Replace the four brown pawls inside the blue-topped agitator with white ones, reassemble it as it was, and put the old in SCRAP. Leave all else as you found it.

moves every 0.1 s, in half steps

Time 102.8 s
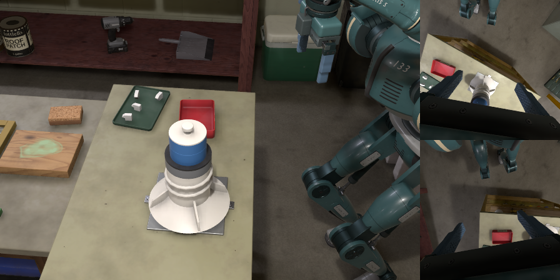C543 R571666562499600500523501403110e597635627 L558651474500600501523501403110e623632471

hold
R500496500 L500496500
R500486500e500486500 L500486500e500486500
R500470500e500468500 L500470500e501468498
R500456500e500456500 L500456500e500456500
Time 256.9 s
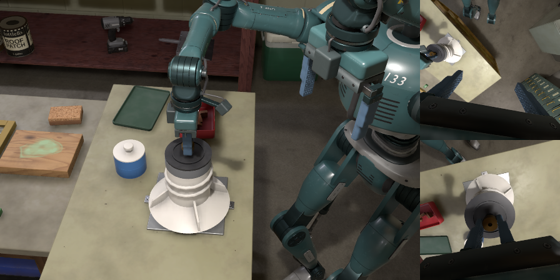C543 R489700458500600500486500401028e506649531 L549620395500600501552501415110e612601414

R499500502503614500500
R499500502503616500500
R499500502503614500500
R499500502501616498500
R499500502501614498500e505484496
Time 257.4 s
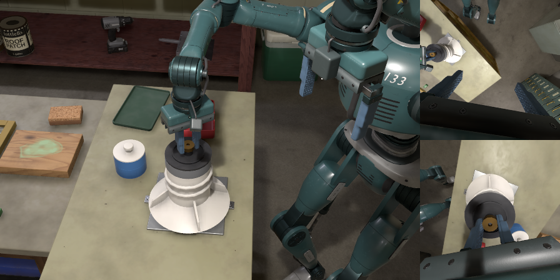C543 R489700458499600499408499461028e507646531 L549620395500600501552501415110e612601414

R500500503502614497500
R500500503502616497500
R500500503502614497500
R500500503501614498500
R500500503501616498500
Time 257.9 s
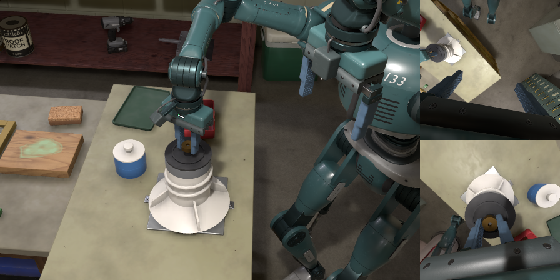C543 R489700458499600500419499559028e508642530 L549620395500600501552501415110e612601414

R500500503500614497500e507482498
R502500501500616497500
R502500501500614497500
R502500501500614497500
R502500501500614497500
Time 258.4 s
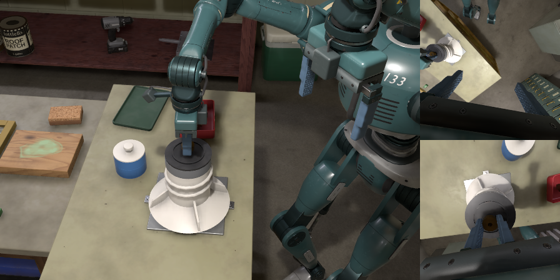C543 R489700458499600500509500600028e510638529 L549620395500600501552501415110e612601414

R503500500500614497500
R503500500501616498500
R503500500501616498500e511478493
R501500498501614498500
R501500498501614498500
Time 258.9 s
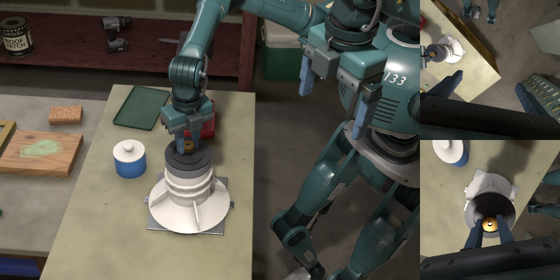C543 R489700458499600500590501543028e512633528 L549620395500600501552501415110e612601414

R501500498500608497500
R501500498498570499500
hold
hold
hold
R500500497498500499511
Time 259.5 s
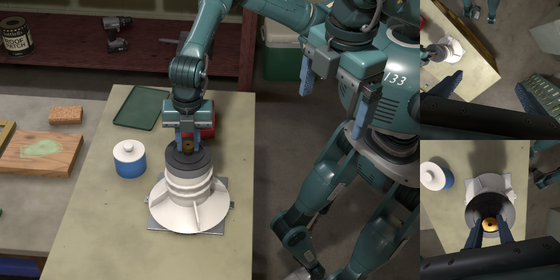C543 R489700459499600500600501503028e514631527 L549620395500600501552501415110e612601414

hold
hold
hold
R500500500500474500500
R500500500500432500500
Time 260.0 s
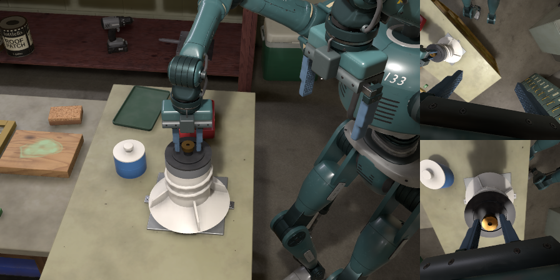C543 R489700458500600500600500509039e513632527 L549620395500600501552501415110e612601414

R499500502500400500500
R499500502500386500500e492516504
R500500500500384500500
R500500500499386502500
R500500500499386502500
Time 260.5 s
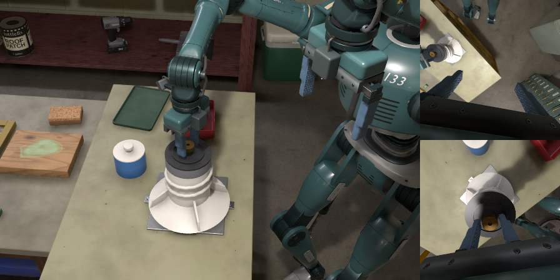C543 R489700458500600500548500588039e511636529 L549620395500600501552501415110e612601414

R500500500500386500500
R500500500500384500500
R500500500499386502500e495512504
R502500501499384502500
R500500500500386500500
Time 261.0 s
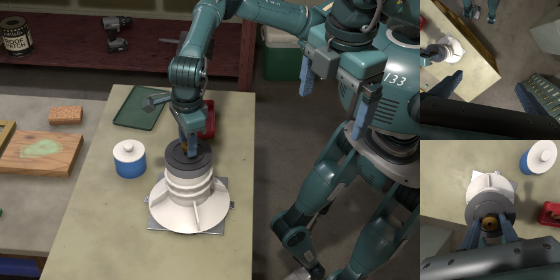C543 R489700458499600500450500586039e509640530 L549620395500600501552501415110e612601414

R500502500500386500500
R500502500500386500500
R500500500498386499500e496510502
R500500500498386499500
R500500500499386502500
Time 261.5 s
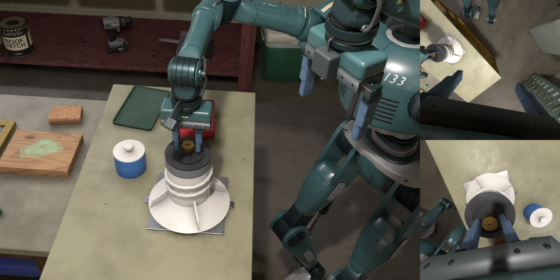C543 R489700458500600500400500501039e508644530 L549620395500600501552501415110e612601414

R500500500499384502500
R500500500500386500500
R500500500500386500500e498506499
R500500500500384500500
R500500500498384499500
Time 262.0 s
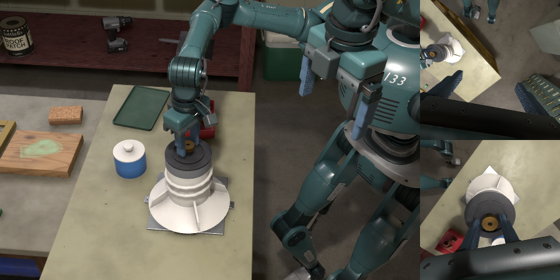C543 R489700458499600500449500414039e507647530 L549620395500600501552501415110e612601414

R500502500498386499500
R500500500499384502500
R500500500499386502500
R500500500500384500500e500504500
R500500500500386500500
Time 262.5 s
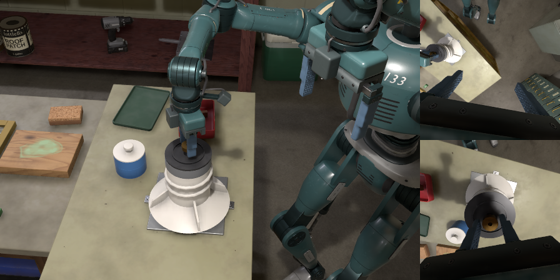C543 R489700458500600500547500412039e506650531 L549620395500600501552501415110e612601414

R500500500500386500500
R500500500500408500500
R500500500500454500500
hold
hold
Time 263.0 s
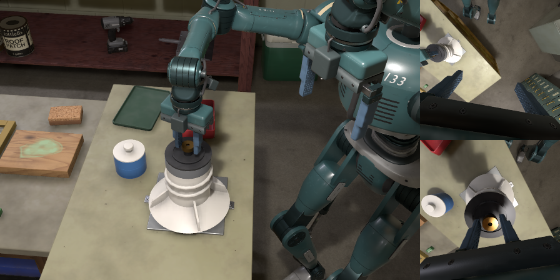C543 R489700458500600500590500456039e506651530 L549620395500600501552501415110e612601414

R500500500500500500461
hold
hold
hold
hold
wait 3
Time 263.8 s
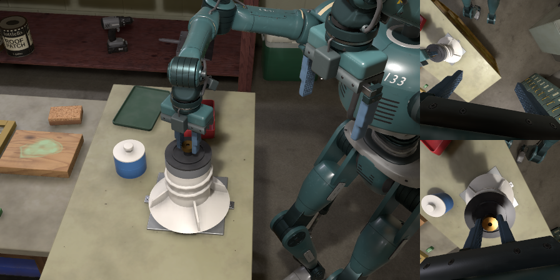C543 R489700458500600500590500456030e506651530 L549620395500600501552501415110e612601414

R500500500500528500500
R500500500500556500500
R500500500500570500500
R500500500500570500500e502490501
R500500500500570500500
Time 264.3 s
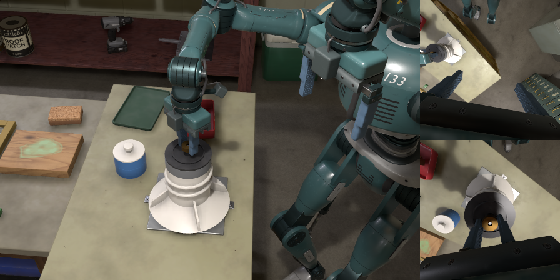C543 R489700458500600500562500421030e506651531 L549620395500600501552501415110e612601414

R500500500500570500500
R499500502500570500500
R499500502501568498500
R499500502501570498500
R499500502502570501500
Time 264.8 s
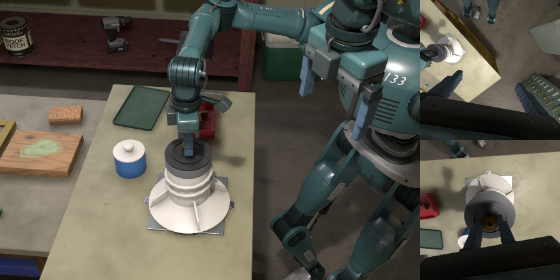C543 R489700458500600500504500400030e506649531 L549620395500600501552501415110e612601414

R499500502502570501500
R499500502503570500500e504488498
R499500502501570498500
R499500502501570498500
R499500502503570500500
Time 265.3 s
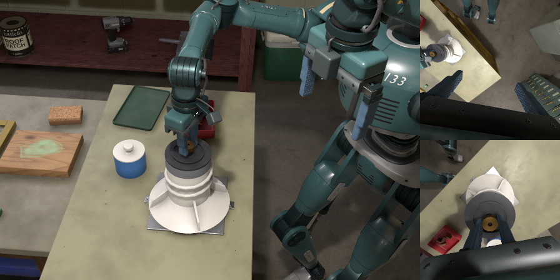C543 R489700458500600499444499417030e507647531 L549620395500600501552501415110e612601414

R499500502503570500500
R499500502503568500500
R499500502503568500500
R499500502501570498500
R500500503501570498500e504486498
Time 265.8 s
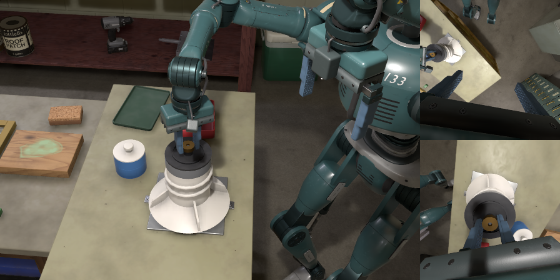C543 R489700458499600500406499466030e507646531 L549620395500600501552501415110e612601414

R500498503501570498500
R500498503501570498500
R500498503501568498500
R500498503501570498500
R500498503501570498500
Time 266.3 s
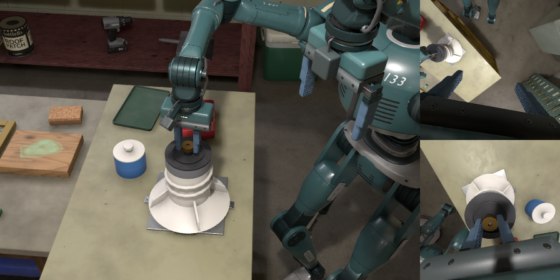C543 R489700458499600499404499528030e508643531 L549620395500600501552501415110e612601414

R502498501501570498500
R502498501501568498500
R502498501501568498500
R502498501501570498500
R502498501501570498500e505486496
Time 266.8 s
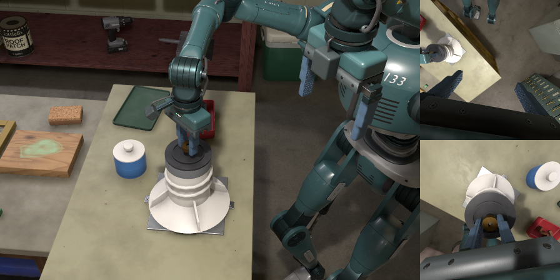C543 R489700458499600500439499579030e509642530 L549620395500600501552501415110e612601414

R502498501501570498500
R502498501501570498500
R502498501501570498500
R502498501500568500500
R500498500500570500500
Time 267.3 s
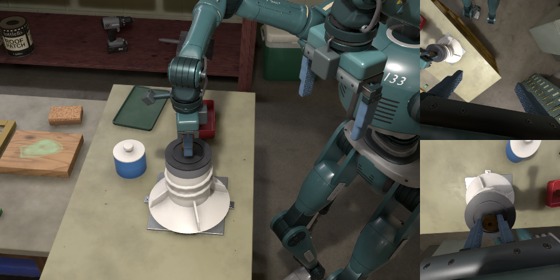C543 R489700458499600500497500600030e510639530 L549620395500600501552501415110e612601414

R500498500500568500500
R500498500500568500500
R500498500500570500500e508484496
R500498500500570500500
R500498500500570500500
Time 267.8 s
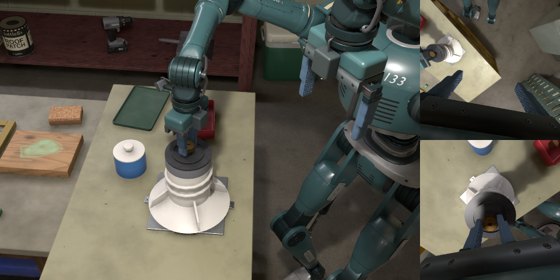C543 R489700458499600500556500583030e511636529 L549620395500600501552501415110e612601414

R500498500500570500500
R501498498500570500500
R501498498500570500500
R501498498501568498500
R501498498501570498500
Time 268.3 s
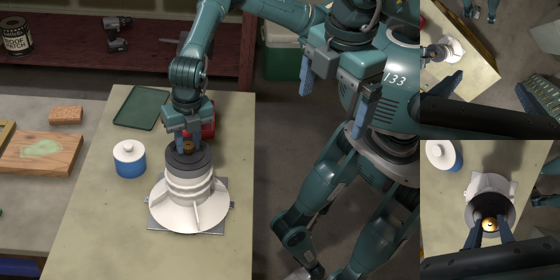C543 R489700458499600500594501533030e513633528 L549620395500600501552501415110e612601414

R500498500500564500500
R500496500500542500500
hold
hold
hold
hold
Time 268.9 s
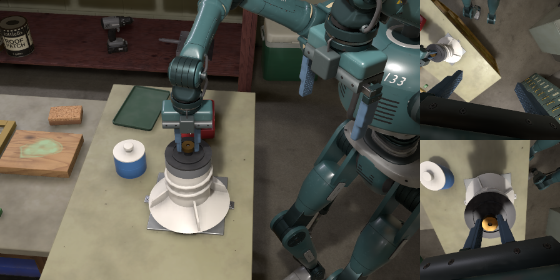C543 R489700458499600500600501503030e513632527 L549620395500600501552501415110e612601414

R501496498498500499510
hold
R500498500
hold
R500502500500492500500
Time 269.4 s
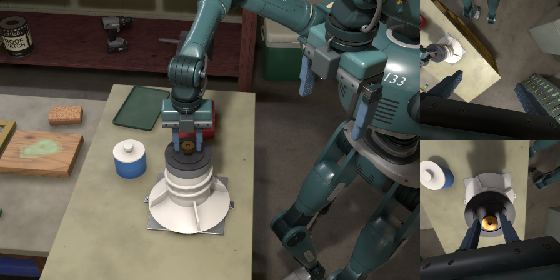C543 R489700458500600500600500504040e513632528 L549620395500600501552501415110e612601414

R500502500500454500500
R500500500500414500500
R499500502500390500500e492514504
R499500502500384500500
R500502500499386502500
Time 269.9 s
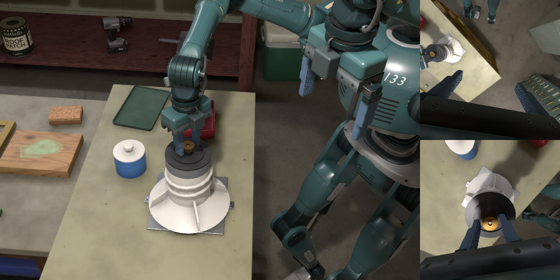C543 R489700458500600500565500576040e512635528 L549620395500600501552501415110e612601414

R500502500499384502500
R500500500500386500500
R500500500500386500500
R500500500499386502500
R502500501499384502500e496510505
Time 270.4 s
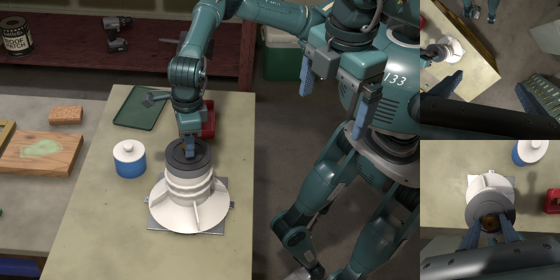C543 R489700458499600500468500595040e509640530 L549620395500600501552501415110e612601414

R502500501500384500500
R500500500500386500500
R500500500500386500500
R500500500500386500500
R500500500498386499500e496510502
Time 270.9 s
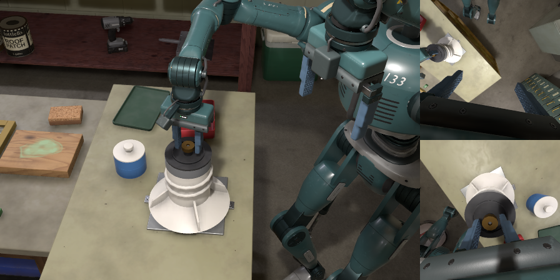C543 R489700458500600501402499522040e508644530 L549620395500600501552501415110e612601414

R500500500498386499500
R500500500497384500500
R500502500499386502500
R500500500500386500500
R500500500500384500500e498506499
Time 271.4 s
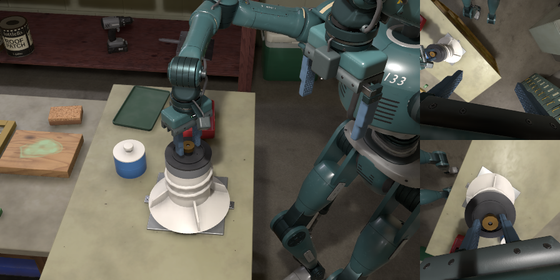C543 R489700458500600500431500427040e507647531 L549620395500600501552501415110e612601414

R500500500500386500500
R500500500499384502500
R500500500498384499500
R500500500498386499500
R500500500500386500500
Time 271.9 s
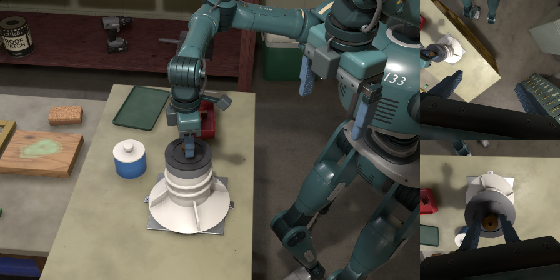C543 R489700458500600500527500404040e506650531 L549620395500600501552501415110e612601414

R500500500499384502500e498506499
R500500500499384502500
R500500500500394500500
R500502500500430500500
R500500500
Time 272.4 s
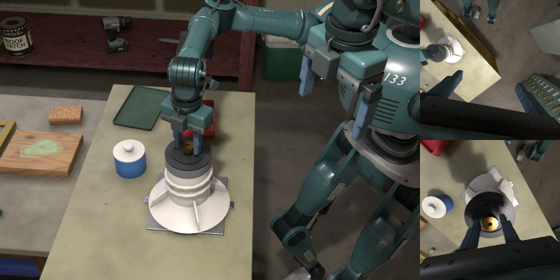C543 R489700458499600500589500455040e506652530 L549620395500600501552501415110e612601414

hold
R500500500500500500460
hold
hold
hold
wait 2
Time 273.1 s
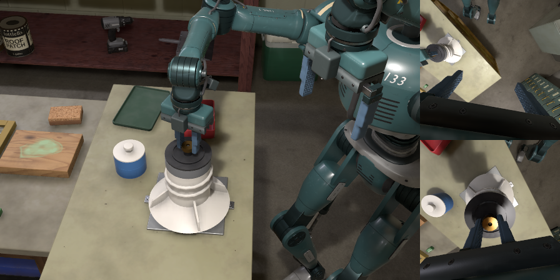C543 R489700458500600500589500455030e506652531 L549620395500600501552501415110e612601414

R500500500500528500500
R500500500500556500500
R500500500500570500500e503486500
R500500500501568498500
R500500500500500500500
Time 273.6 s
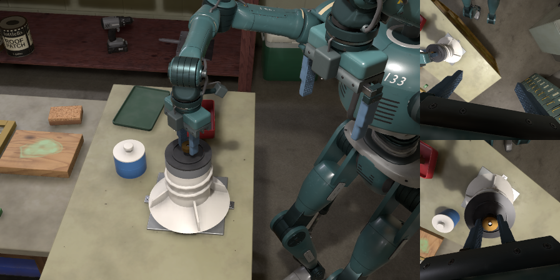C543 R489700458500600500563500422030e506650531 L549620395500600501552501415110e612601414

hold
hold
hold
hold
R500500500500504500500
R500500500500528500500
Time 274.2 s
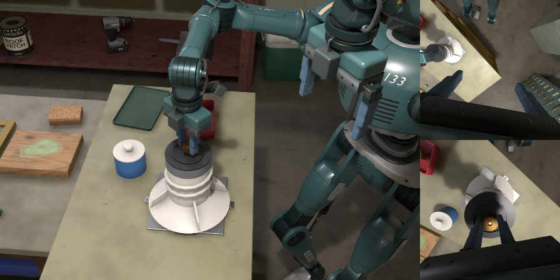C543 R489700458499600500571500429029e506651531 L549620395500600501552501415110e612601414

R500500500500552500500
R500500500500486500500
hold
hold
R500500500500502500500
hold
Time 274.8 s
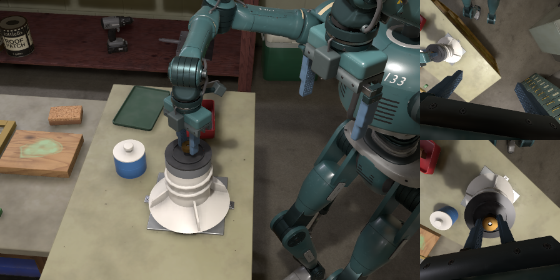C543 R489700458499600500572500431029e506651531 L549620395500600501552501415110e612601414

R500500500500502500521
hold
hold
hold
hold
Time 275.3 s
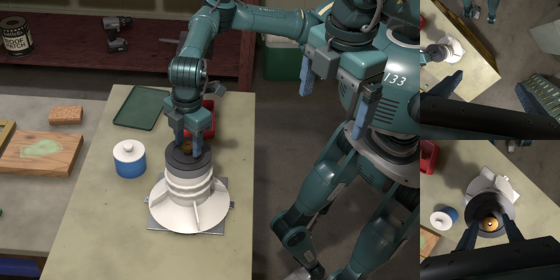C543 R489700458499600500572500430050e506651531 L549620395500600501552501415110e612601414

hold
R500490500
R499470502
R487458510501514498540
R465460526500538497540
R439474546501562498540
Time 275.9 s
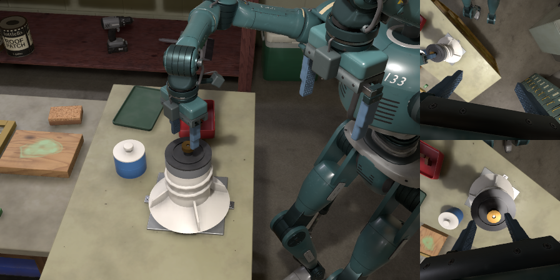C543 R486693460500600500562500422064e506648532 L549620395500600501552501415110e612601414

R420496562500580500540
R414522565500592500537
R421542560500594500500e495512526
R431558553503594500500
R438566548502594501500
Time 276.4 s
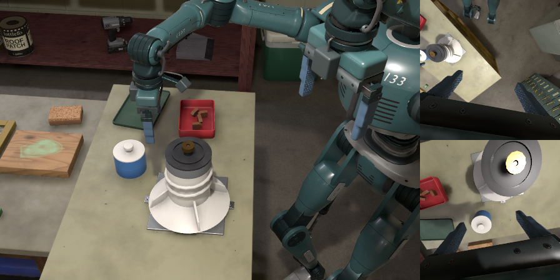C543 R466699476500600500487500401109e505651539 L549620395500600501552501415110e612601414

R439576546502594501500
R438584548500598500500
R441584543500592500500
R448576541500584500500
R461562531500564500500
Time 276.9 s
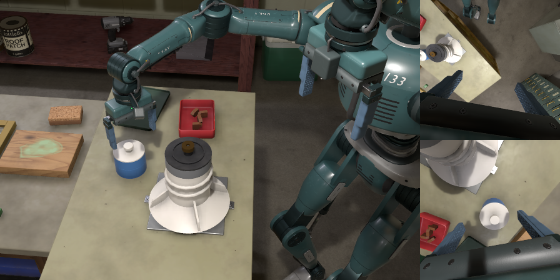C543 R450719487500600500419500442110e504661540 L549620395500600501552501415110e612601414

R474546520500542500500
R487526507502518501500
R496510502502506501500
R500502500
hold
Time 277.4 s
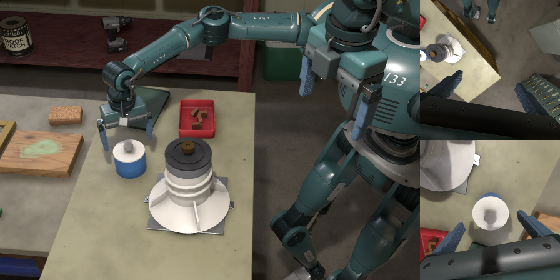C543 R447726490500600500409500459110e504664538 L549620395500600501552501415110e612601414

hold
R500512500
R498530499
R498550499
R498560499
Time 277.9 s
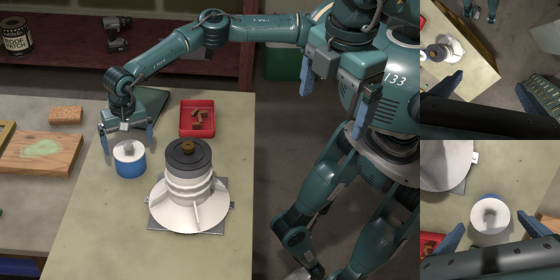C543 R447732490500600500409500459110e504667537 L549620395500600501552501415110e612601414

R500564500
R500554500
R501540498
R500528500
R500514500
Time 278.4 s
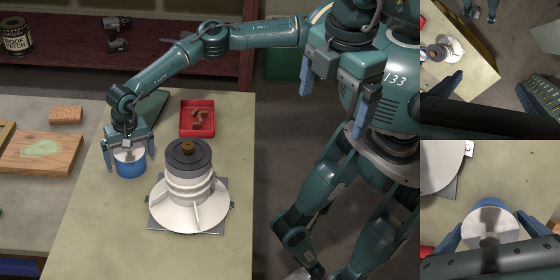C543 R447744490500600500409500459110e504673535 L549620395500600501552501415110e612601414

R500506500
hold
hold
R500498500500500500460
R500498500500500500460
R500500500500500500460
